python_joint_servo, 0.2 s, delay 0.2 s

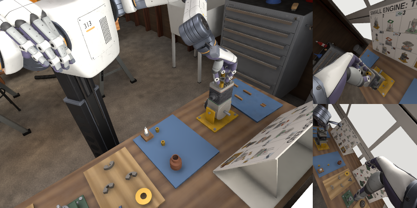R joints 51 117 2 129 -60 86 -145, 292 -345 494, 0 0 -100, 100 0 0, 96, tips 15 -12 123, 21 106 124, 4 106 125, -13 107 122, -28 104 102. L joints 98 15 -100 92 64 -96 114, 592 42 229, 0 -1 -100, -80 -61 0, 8, tips 15 -30 125, 15 -64 125, 6 -42 71, -10 -39 63, -21 -38 57. Torso joints 802. Base. Camera 659 -577 668, -37 65 -67, 91 41 -10
right.servo_j([0.886, 2.038, 0.034, 2.249, -1.039, 1.505, -2.530])
right.gripper.move(0.096)
right.move_thumb(0.015, -0.012, 0.123)
right.move_index(0.021, 0.106, 0.124)
right.move_middle(0.004, 0.106, 0.125)
right.move_ring(-0.013, 0.107, 0.122)
right.move_little(-0.028, 0.104, 0.102)
left.servo_j([1.715, 0.263, -1.749, 1.602, 1.114, -1.679, 1.981])
left.gripper.move(0.008)
left.move_thumb(0.015, -0.030, 0.125)
left.move_index(0.015, -0.064, 0.125)
left.move_middle(0.006, -0.042, 0.071)
left.move_ring(-0.010, -0.039, 0.063)
left.move_little(-0.021, -0.038, 0.057)
torso.move(0.802)
base.move(0.000, 0.000, 0.000)

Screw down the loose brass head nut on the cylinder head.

right.servo_j([0.884, 2.039, 0.039, 2.252, -1.037, 1.503, -2.527])
left.servo_j([1.726, 0.121, -1.797, 1.390, 1.293, -1.851, 2.315])
left.move_index(0.015, -0.063, 0.125)
left.move_middle(0.006, -0.043, 0.073)
left.move_ring(-0.010, -0.039, 0.065)
left.move_little(-0.021, -0.038, 0.059)
